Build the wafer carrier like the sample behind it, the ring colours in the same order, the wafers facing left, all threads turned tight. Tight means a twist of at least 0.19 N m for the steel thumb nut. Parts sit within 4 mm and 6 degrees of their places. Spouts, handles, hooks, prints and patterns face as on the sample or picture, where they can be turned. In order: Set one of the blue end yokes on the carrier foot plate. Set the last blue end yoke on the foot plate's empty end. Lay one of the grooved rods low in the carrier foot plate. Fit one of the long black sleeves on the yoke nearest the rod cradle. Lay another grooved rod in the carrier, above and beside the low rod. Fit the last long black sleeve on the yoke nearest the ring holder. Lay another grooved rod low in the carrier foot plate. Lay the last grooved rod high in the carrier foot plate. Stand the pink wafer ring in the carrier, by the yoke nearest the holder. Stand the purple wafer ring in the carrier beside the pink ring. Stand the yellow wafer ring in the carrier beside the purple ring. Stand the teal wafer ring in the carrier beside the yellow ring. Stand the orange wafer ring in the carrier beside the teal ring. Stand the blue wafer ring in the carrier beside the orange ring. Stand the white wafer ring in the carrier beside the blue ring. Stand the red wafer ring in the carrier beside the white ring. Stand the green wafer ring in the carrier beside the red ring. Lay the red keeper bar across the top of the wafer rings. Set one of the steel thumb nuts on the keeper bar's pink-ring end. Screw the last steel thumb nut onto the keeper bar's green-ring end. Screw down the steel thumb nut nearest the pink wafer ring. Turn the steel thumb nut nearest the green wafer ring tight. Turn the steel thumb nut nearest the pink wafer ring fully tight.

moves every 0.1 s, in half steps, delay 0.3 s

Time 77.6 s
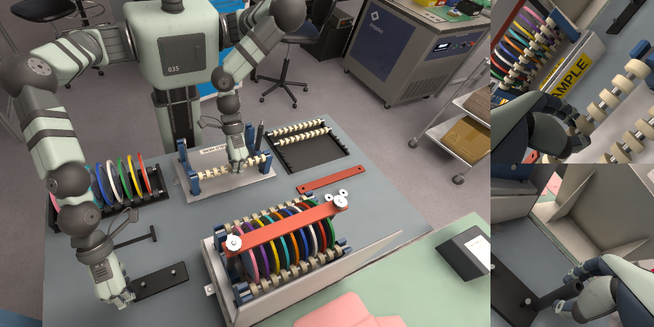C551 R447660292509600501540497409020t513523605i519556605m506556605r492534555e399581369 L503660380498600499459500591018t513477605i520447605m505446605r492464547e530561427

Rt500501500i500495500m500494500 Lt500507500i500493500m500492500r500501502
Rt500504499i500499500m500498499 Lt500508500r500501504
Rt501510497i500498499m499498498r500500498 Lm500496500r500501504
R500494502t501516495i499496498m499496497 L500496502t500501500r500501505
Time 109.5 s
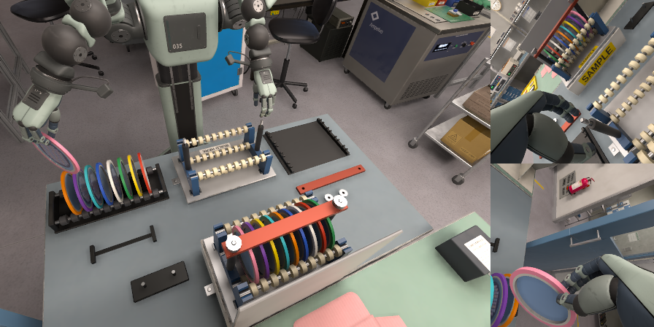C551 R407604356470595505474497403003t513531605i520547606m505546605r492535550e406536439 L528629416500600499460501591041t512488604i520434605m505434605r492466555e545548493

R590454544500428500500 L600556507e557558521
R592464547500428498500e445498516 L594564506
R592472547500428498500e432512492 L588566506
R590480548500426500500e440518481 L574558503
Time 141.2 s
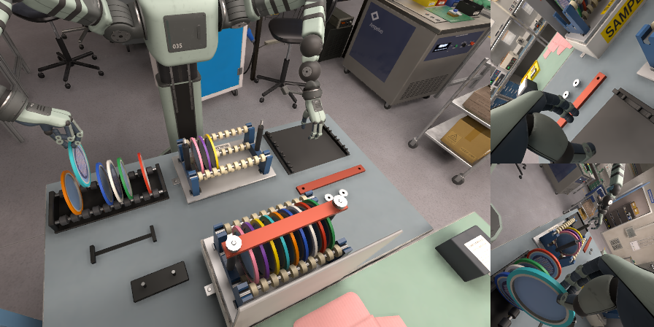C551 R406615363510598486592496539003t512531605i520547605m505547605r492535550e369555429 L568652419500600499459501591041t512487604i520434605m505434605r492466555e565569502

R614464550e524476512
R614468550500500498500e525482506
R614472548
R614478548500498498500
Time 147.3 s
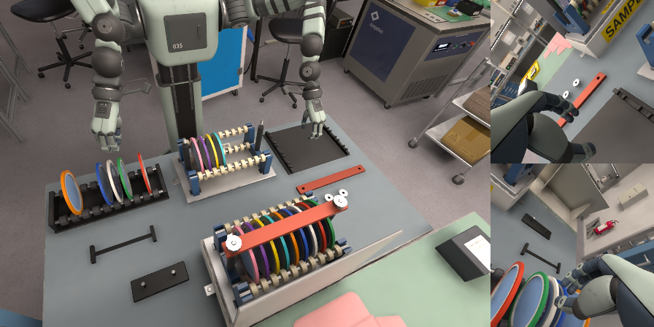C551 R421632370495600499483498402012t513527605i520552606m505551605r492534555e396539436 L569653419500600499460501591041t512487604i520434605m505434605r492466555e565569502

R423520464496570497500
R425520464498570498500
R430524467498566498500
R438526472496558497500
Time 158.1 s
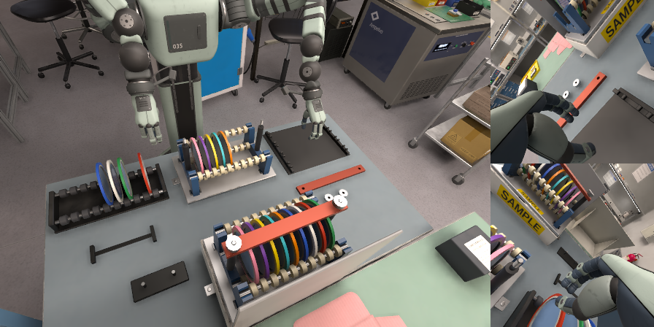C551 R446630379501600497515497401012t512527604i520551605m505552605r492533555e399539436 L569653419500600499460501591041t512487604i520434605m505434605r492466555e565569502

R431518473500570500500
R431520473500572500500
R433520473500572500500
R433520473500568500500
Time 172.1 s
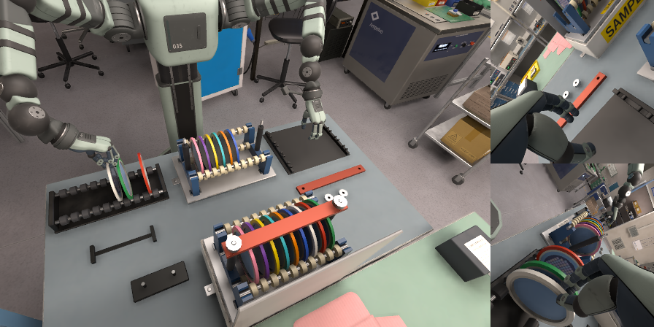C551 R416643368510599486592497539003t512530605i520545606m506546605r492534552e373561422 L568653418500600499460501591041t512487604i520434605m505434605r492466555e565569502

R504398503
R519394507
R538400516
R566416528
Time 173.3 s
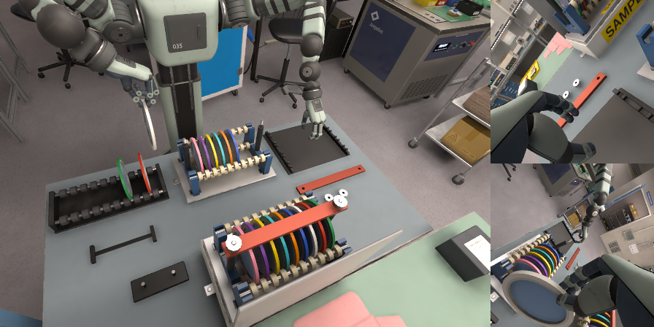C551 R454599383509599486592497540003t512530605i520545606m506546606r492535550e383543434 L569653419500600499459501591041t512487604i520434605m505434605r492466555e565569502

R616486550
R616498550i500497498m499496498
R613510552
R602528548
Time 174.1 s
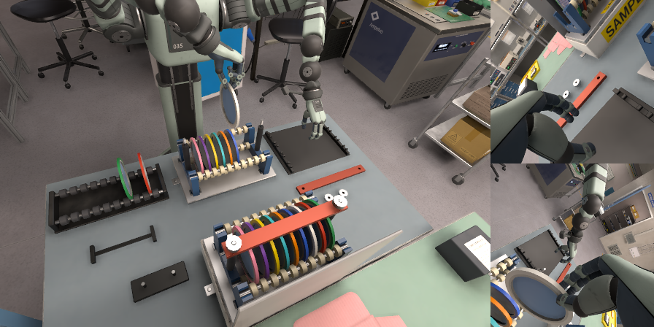C551 R502601404509599486591497541003t512530605i521545605m505546605r492535550e413542433 L569653419500600499459501591041t512487604i520434605m505434605r492466555e565569502

R498610502
R496592501
R497564504
R497532504
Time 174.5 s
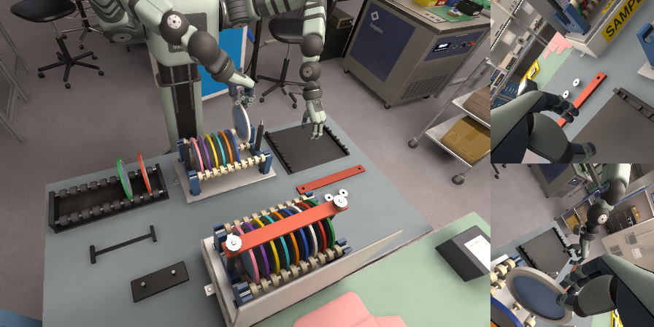C551 R507623406510599487591496541003t512530605i521545605m505546605r492535550e420549427 L569653419500600499459501591041t512487604i520434605m505434605r492466555e565569502

hold
hold
hold
R496498499
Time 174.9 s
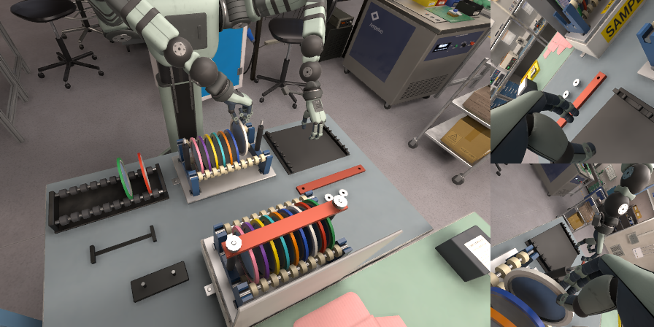C551 R507633406510599487591496541003t512530605i521545605m505546605r492535550e422552424 L569653419500600499460501591041t512487604i520434605m505434605r492466555e565569502

hold
R496498499
R494498499
hold
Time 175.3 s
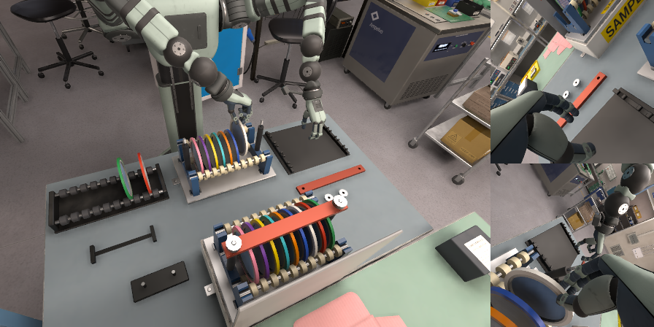C551 R507633406510599487591496541003t512530605i521545605m505546605r492535550e422552424 L569653419500600499460501591041t512487604i520434605m505434605r492466555e565569502

hold
hold
R496500501494502499500
R495504503490504496500
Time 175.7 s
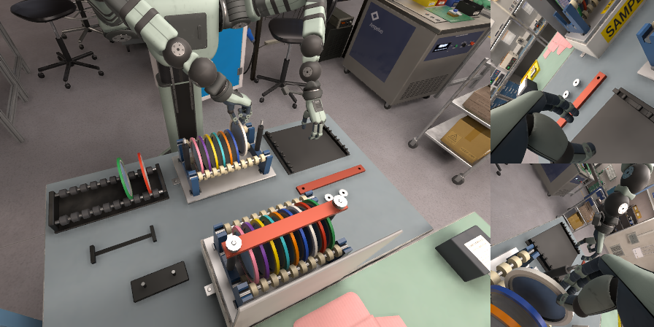C551 R506633405510599487591496541003t512530605i521545605m505546605r492535550e422552424 L569653419500600499460501591041t512487604i520434605m505434605r492466555e565569502

R495510503490504496500
R495516503492502497500
R496520501
R498524502
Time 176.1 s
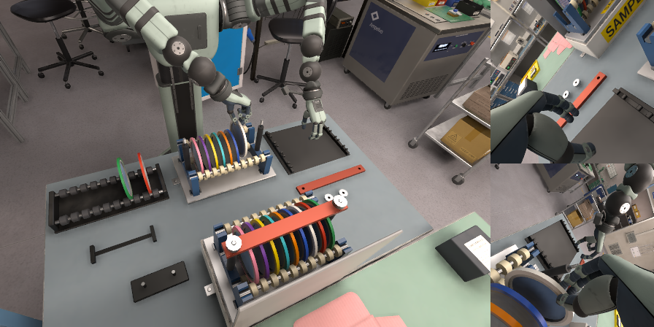C551 R506634406512598482592497540003t512530605i521545605m505546605r492535550e422551425 L569653419500600499460501591041t512487604i520434605m505434605r492466555e565569502

R498526502
R498526502
R498522502
R498518502
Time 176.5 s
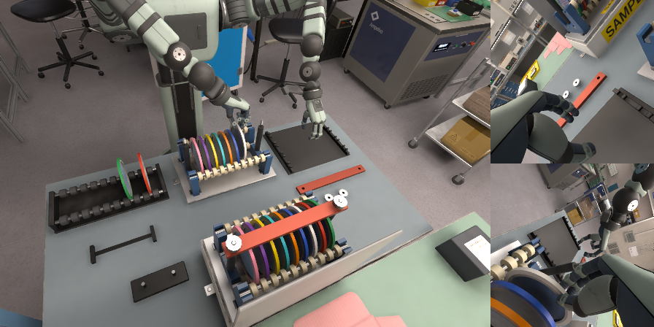C551 R506640405512597480592497540003t512530605i521545605m505546605r492535550e423553424 L569653419500600499459501591041t512487604i520434605m505434605r492466555e565569502

hold
R496502501
hold
hold
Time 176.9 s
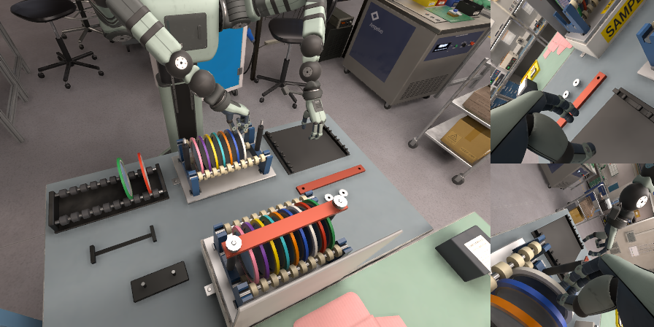C551 R506643405512597480592497540003t512530605i521545605m505546605r492535550e425555423 L569653419500600499460501591041t512487604i520434605m505434605r492466555e565569502

hold
hold
R497498504
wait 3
R498500502t500504499i499498499m500498499
R498502502t499500500i500499500m500499500
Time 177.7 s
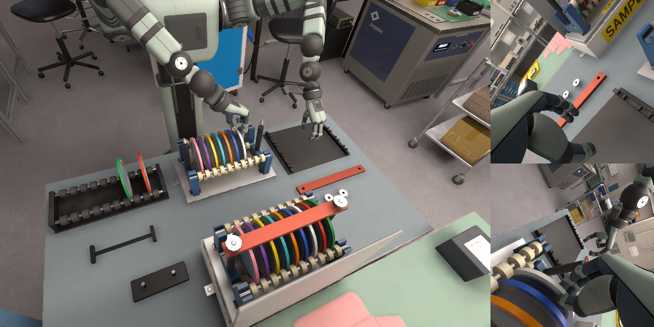C551 R506643406512597480592496540003t512530605i520545605m505546605r492535550e424555423 L569653419500600499460501591041t512487604i520434605m505434605r492466555e565569502

Rt500499500i500501500m500501500
R496498501500502500500
R492486501500506500500t501499500i500502500m500502500
R486472498500514500500i500502500m500502500
R475464492502530500500t500497500i500504500m500504500
R461466488504546501500t500498500i500504500m500504500r500499502
R452470482504558501500t500499500r500499504
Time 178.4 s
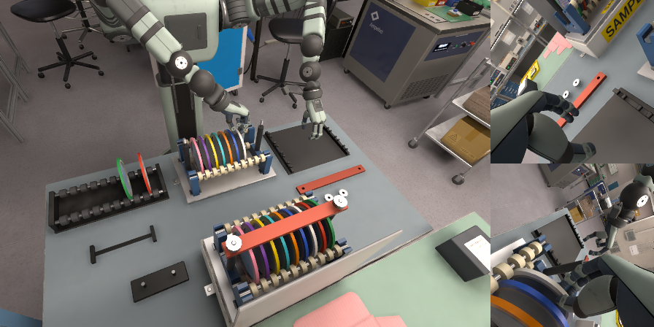C551 R505642406512597479593497537007t512528605i521547605m505547605r492535550e423553424 L569653419500600499460501591041t512487604i520434605m505434605r492466555e565569502

R446474482504566501500e472468526
R445478479504570499500r500500503e477470529
R443478479504570499500t500501500i499501500e489470533
R443480479504570499500
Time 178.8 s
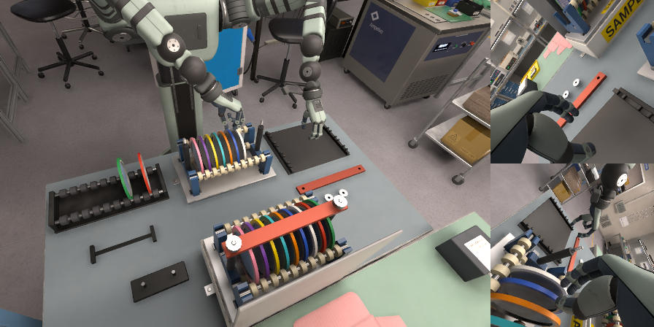C551 R497635402503598479600497502012t512526605i521551605m505551605r492534553e417545430 L569653419500600499460501591041t512487604i520434605m505434605r492466555e565569502

R443480479505570497500
R443484479505572497500
R443488477505572497500
R443494477505570495500
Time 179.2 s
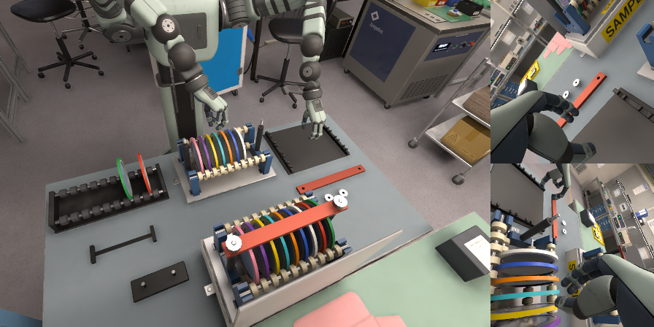C551 R485631398494598483587497452012t512527605i520552605m505552605r492534555e415539437 L569653419500600499460501591041t512487604i520434605m505434605r492466555e565569502

R441496475503570494500
R441498475503570494500
R441500475503570494500
R441502475501570494500
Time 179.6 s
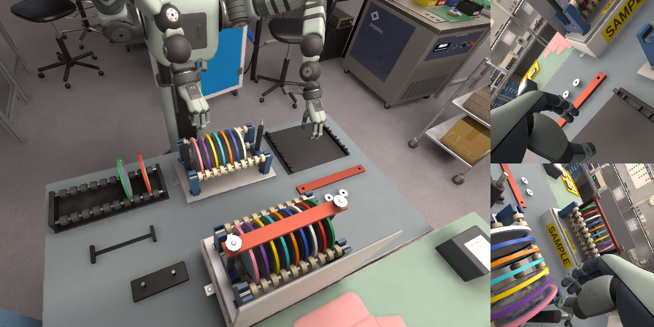C551 R473629392491599491551497414012t512527605i520552605m505552605r492534555e418536443 L569653419500600499459501591041t512487604i520434605m505434605r492466555e565569502

R441506475501572494500
R441514475501572494500
R443518475499570496500
R445520475499570496500
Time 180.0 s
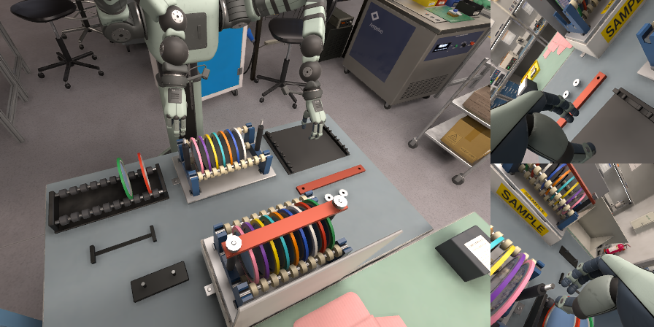C551 R461629387491600497501497400012t512527605i520552605m505552605r492534555e423537443 L569653419500600499460501591041t512487604i520434605m505434605r492466555e565569502

R445522477499570496500
R443524477497568495500
R445524477497568495500
R449524478496564497500
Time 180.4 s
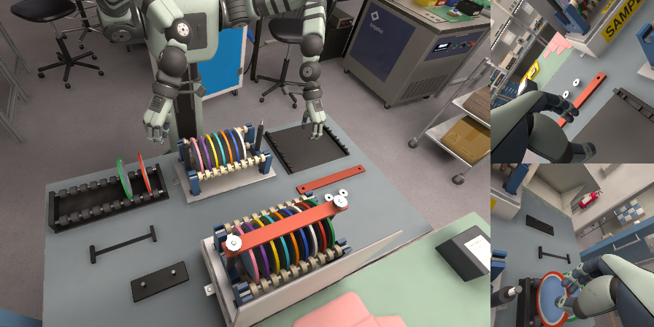C551 R450633381495600501451498413012t512527605i520552605m505552605r492534555e428543437 L569653419500600499460501591041t512487604i520434605m505434605r492466555e565569502

R454526481496558497500
R466526487496542497500
R477524492498526500500
R488514498
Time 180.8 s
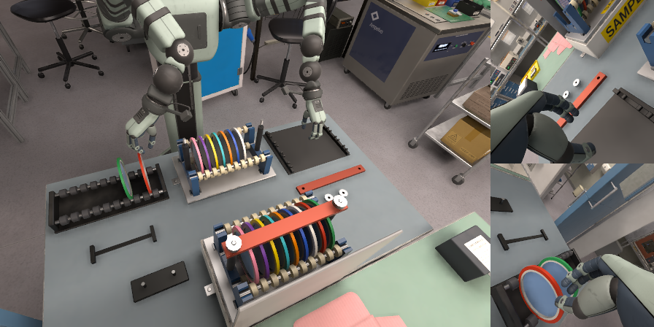C551 R440639376497600501416498447012t512527605i520552605m505552605r492534555e431551430 L569653419500600499460501591041t512487604i520434605m505434605r492466555e565569502

R496504501500504500500
hold
hold
R496506501500498500500
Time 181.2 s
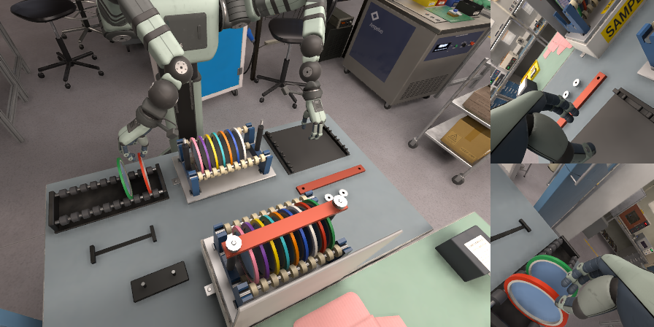C551 R436643374498600500408498462012t512527605i520552605m505552605r492534555e432554427 L569653419500600499460501591041t512487604i520434605m505434605r492466555e565569502

R496512499
R498516500
R498516500
R498514502
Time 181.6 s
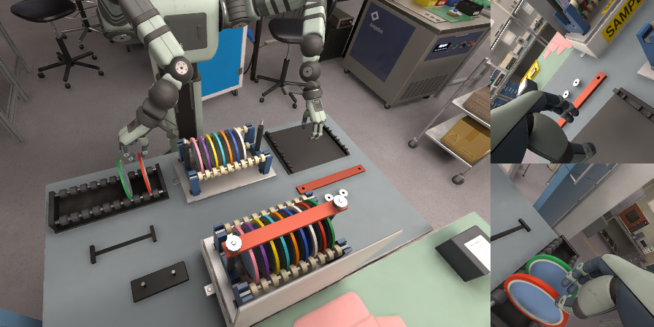C551 R436644374498600500408498462012t512527605i520552605m505552605r492534555e432555426 L569653419500600499459501591041t512487604i520434605m505434605r492466555e565569502

R498512502
hold
R498500502498500498500
hold
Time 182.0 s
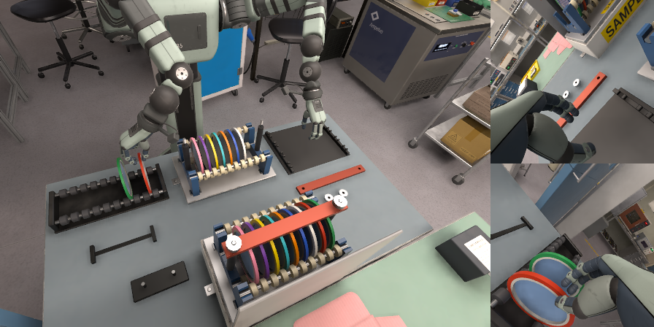C551 R436647374498600500408498462012t512527605i520552605m505552605r492534555e432557425 L569653419500600499460501591041t512487604i520434605m505434605r492466555e565569502

hold
R496500501t500503500i500498500m500498500
R496502501t500507500i500495500m500495500
hold
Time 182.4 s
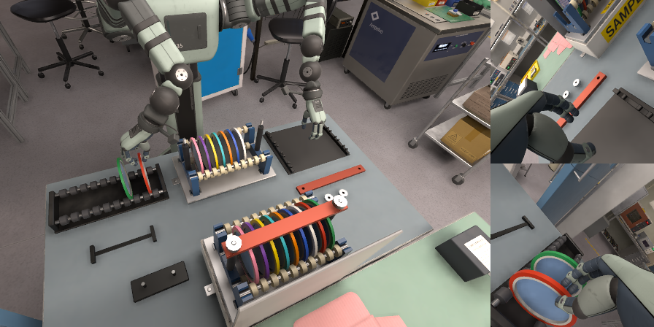C551 R436647374499600499408499462012t512527605i520552605m505552605r492534555e432556425 L569653419500600499460501591041t512487604i520434605m505434605r492466555e565569502

Rt500507500i500495500m501495500
Rt500503499m500499499
Rt501507497i500498499m500497498
Rt501509497i499498499r500500498
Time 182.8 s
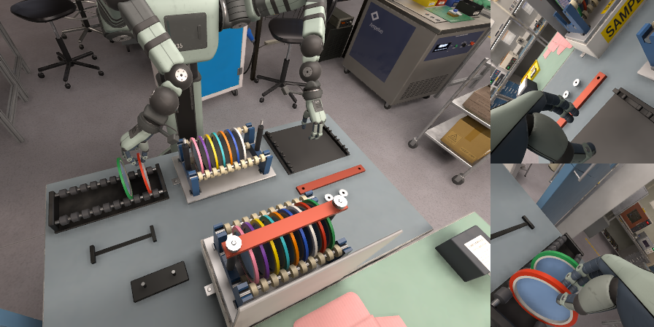C551 R436648374499600499408499462004t512531605i520548606m505548606r492534555e432557425 L569653419500600499459501591041t512487604i520434605m505434605r492466555e565569502

Rt501508497
R498496502i499497499r500500497
R498480502
R498460502
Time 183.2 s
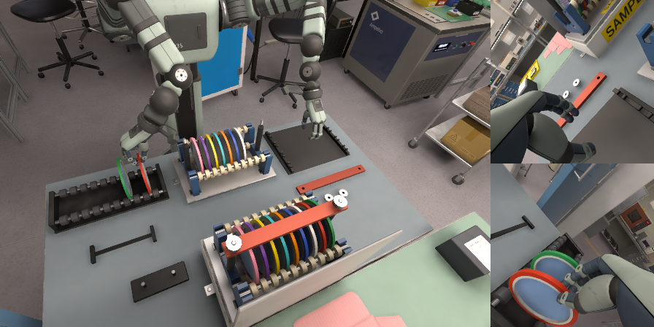C551 R436648374499600499408499462003t513533605i520548606m505548605r492534554e432557425 L569653419500600499459501591041t512487604i520434605m505434605r492466555e565569502

R498442502500498500500r500501498
R497430504500494500500
R497418504500480500500
R498412502500466500500
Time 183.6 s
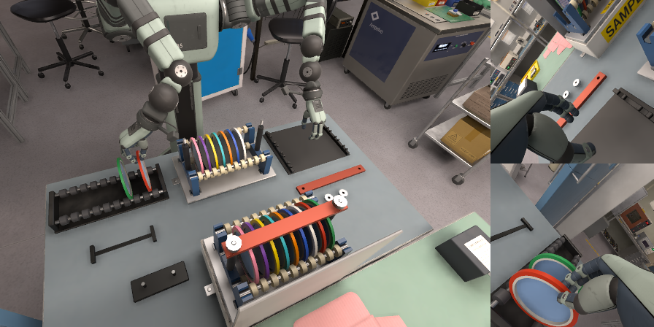C551 R436642374499600499408499462003t513533605i520548606m505548605r492534552e431553428 L569653419500600499460501591041t512487604i520434605m505434605r492466555e565569502

R503408505500450500500
R511410510500438500500e445444554
R524422518500430500500
R539436524500428500500
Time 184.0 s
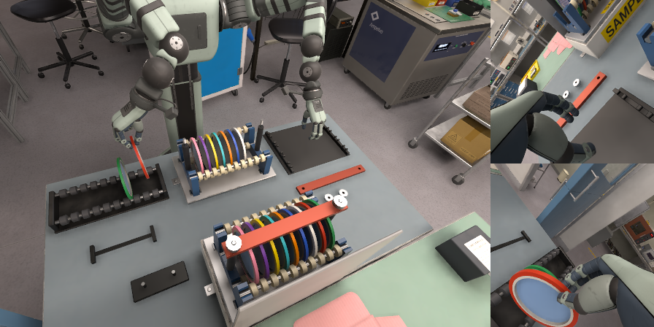C551 R436625374499600499416498445003t513533605i520548606m505548605r492535550e425541438 L569653419500600499460501591041t512487604i520434605m505434605r492466555e565569502

R550448530500430500500
R558454533500430500500
R562458534498430498500
R564462534498430498500
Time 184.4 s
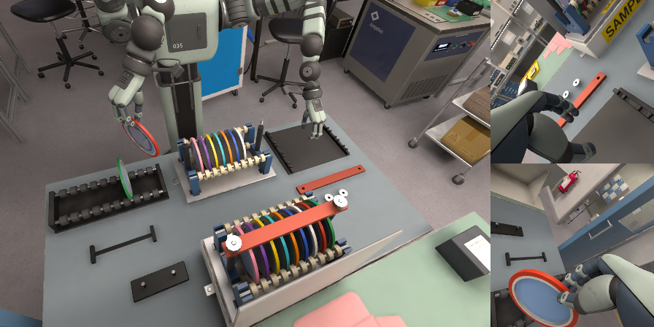C551 R443609378499600498454498411003t513533605i520548606m505548605r492535550e413532449 L569653419500600499459501591041t512487604i520434605m505434605r492466555e565569502

R566470532500430500500e452504486
R568478531500428500500e448518456
R571486527500430500500e456526443
R573488525500430500500e475524452
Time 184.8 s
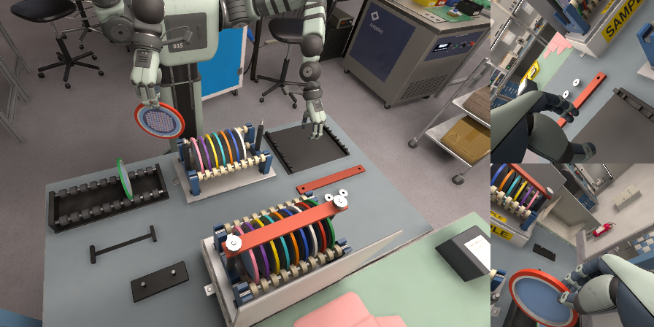C551 R457601385501600497505497400003t513533605i520548606m505548605r492535550e403530453 L569653419500600499460501591041t512487604i520434605m505434605r492466555e565569502

R575488528500430500500
R576488532500430498500
R576490532500428498500
R574492530500428500500
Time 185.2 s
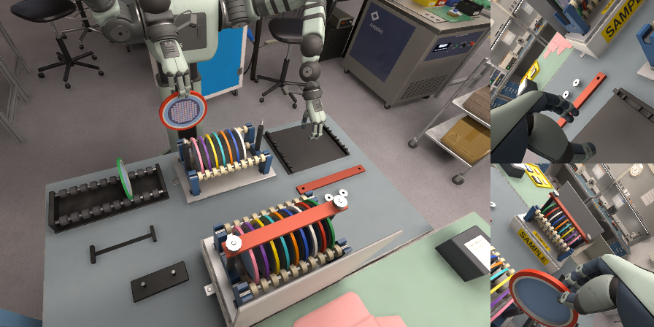C551 R473598391502600498554497416003t513533605i520548606m505548605r492535550e397534443 L569653419500600499460501591041t512487604i520434605m505434605r492466555e565569502

R575496528500430500500
R575502528500430500500
R575510528500430498500
R571516527500430498500
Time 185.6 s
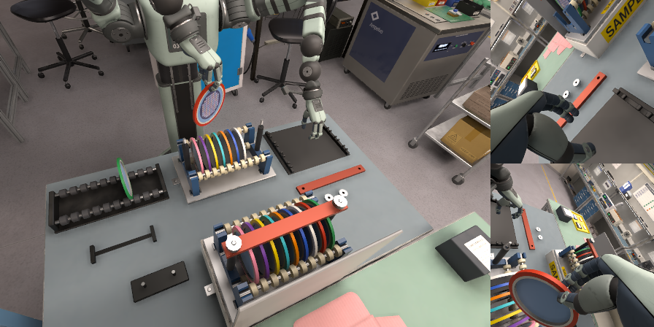C551 R489596398503600499589497455003t513533605i520548606m505548605r492535550e402538437 L569653419500600499459501591041t512487604i520434605m505434605r492466555e565569502

R563530524500436498500
R552546520500442500500
R534572515500456500500
R517594509500468498500
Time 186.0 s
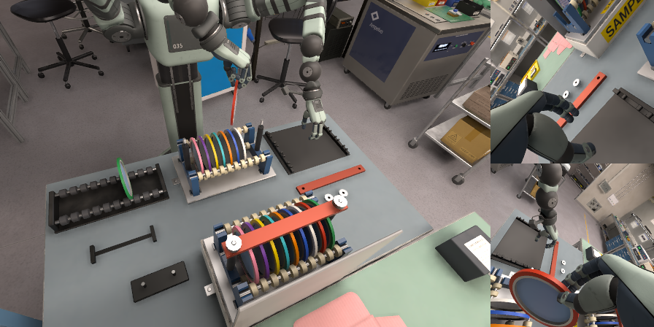C551 R505599403503600501600497505003t513533605i520548606m505548605r492535550e415545429 L569653419500600499460501591041t512487604i520434605m505434605r492466555e565569502

R501608504500478498500
R496608501500484500500t500506498i500496498
R496588501500490500500
R498562502
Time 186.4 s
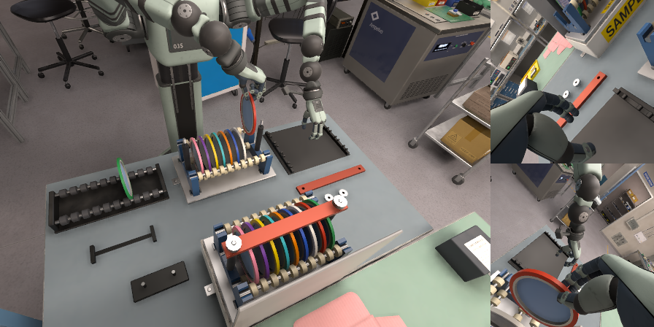C551 R513616406503600502594497535003t513533605i520548606m505548605r492535550e424555423 L569653419500600499459501591041t512487604i520434605m505434605r492466555e565569502

R497530504
R495508503
R496498501
hold
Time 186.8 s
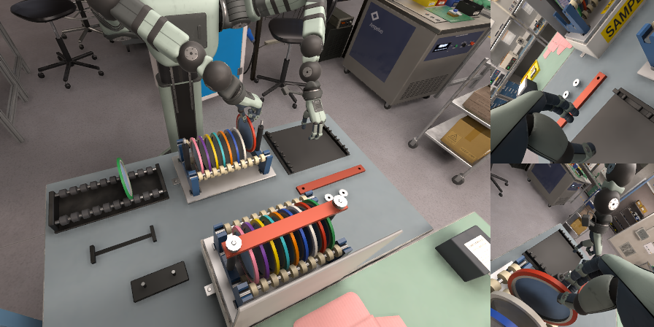C551 R513633406503600503591496541003t512532605i520547605m505548605r492535550e427561419 L569653419500600499460501591041t512487604i520434605m505434605r492466555e565569502

hold
R496500499498500500500
R494502499496504497500
R494506501496506497500
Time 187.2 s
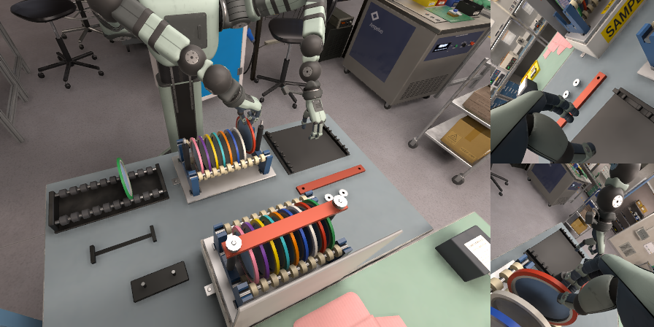C551 R512633406503600502591496541003t512532605i520547605m505548605r492535550e427561419 L569653419500600499459501591041t512487604i520434605m505434605r492466555e565569502

R494508501498506498500
R494512499498504498500
R496516499
R498520502t502507498i499498499
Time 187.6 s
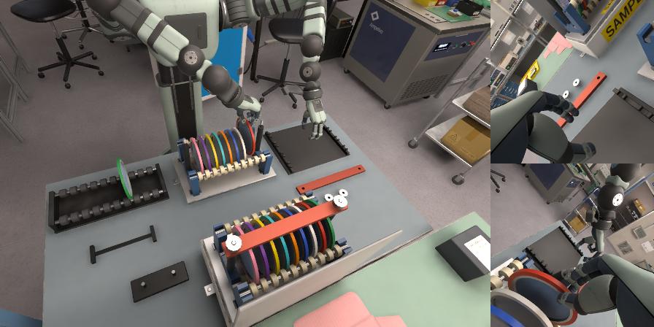C551 R512634406504600500592496538003t512532605i520547605m505548605r492535550e426560419 L569653419500600499460501591041t512487604i520434605m505434605r492466555e565569502

R498522502
R496524501
R496522501
R498520502
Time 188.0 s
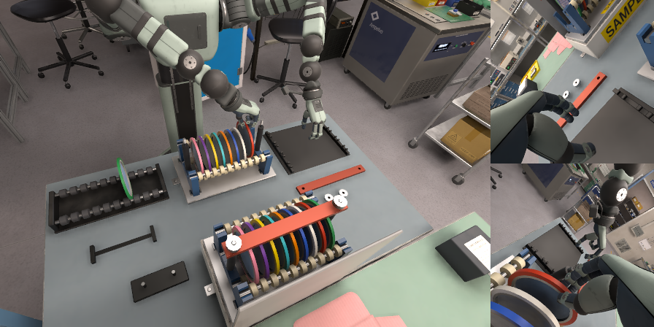C551 R512638405505600500593496537003t513532605i520548605m505548605r492535550e426562418 L569653419500600499460501591041t512487604i520434605m505434605r492466555e565569502

R498516502
hold
hold
hold
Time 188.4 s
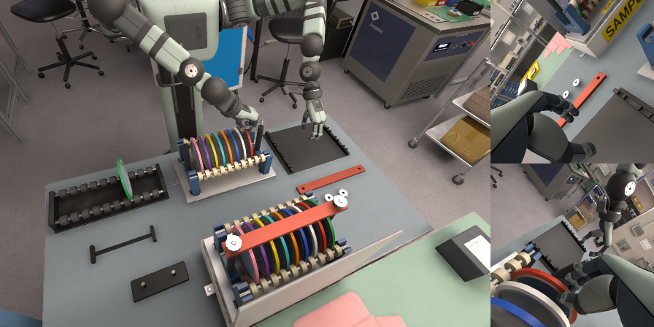C551 R512643405505600500593496537003t513532605i520548605m505548605r492535550e427564417 L569653419500600499460501591041t512487604i520434605m505434605r492466555e565569502

R497500504t500503499i500498500m500498499
Rt499500500i500499500m500499500
R496500501t500499500i500501500m500501500
R496498501500502500500
R490486498500506500500t501499500i500502500m500502500
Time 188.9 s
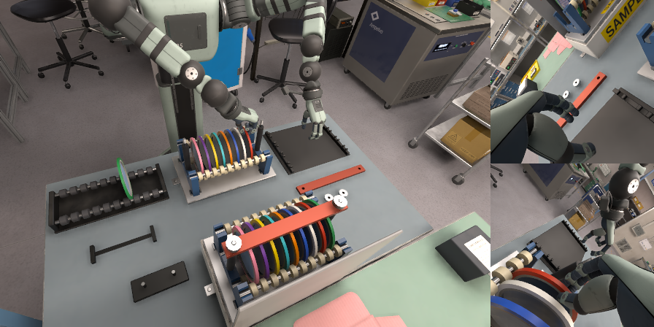C551 R512644405505600500593495537004t512532605i520548605m505548605r492535550e428565417 L569653419500600499460501591041t512487604i520434605m505434605r492466555e565569502

R484470498502514500500i500502500m500502500
R468458495504530501500t500497500i500503500m500503500
R451456490506546503500t500497500i500502500r500500501
R437460488508558501500t500497500i500501500m500501500r500499503e432462510
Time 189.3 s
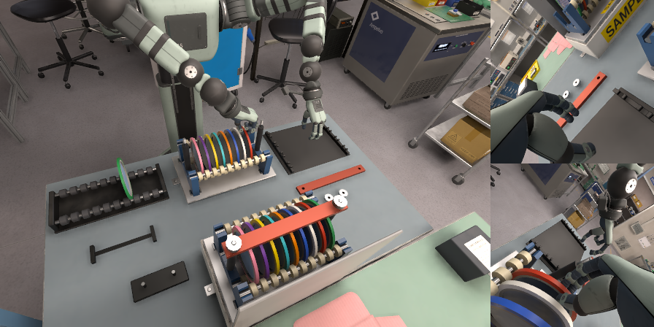C551 R511641405505600500595496532007t513530605i520550605m505550606r492535550e425562418 L569653419500600499459501591041t512487604i520434605m505434605r492466555e565569502

R429464485510566500500r500499504
R426464484510568500500
R428466483510570500500r500500502
R428472483510570498500r500500502
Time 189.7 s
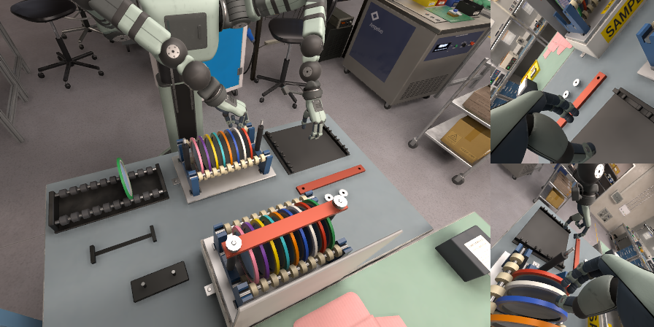C551 R499633402504600504600496492012t513527605i520552605m506552606r492534553e411554420 L569653419500600499460501591041t512487604i520434605m505434605r492466555e565569502

R426480482509570495500
R422490480509570495500
R420500478509570495500
R421506476507570493500
